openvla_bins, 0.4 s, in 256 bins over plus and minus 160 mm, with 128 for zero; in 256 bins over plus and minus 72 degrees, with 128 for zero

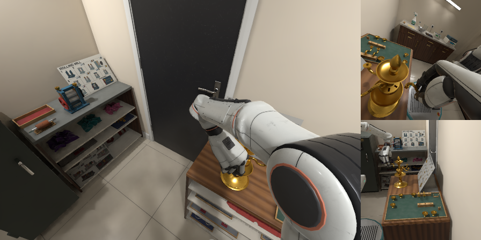R 215 195 664, 13 70 70, 60 51 -62, 3, tips 21 54 176, 34 79 178, 9 79 178, -14 60 80, -31 59 72. Base. Camera 1591, 0 -75 -67

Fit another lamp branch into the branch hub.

130 130 138 128 132 127 0 128 128 128 128 128 128 128 128 128 128 128 128 128 128 128 128 128 128
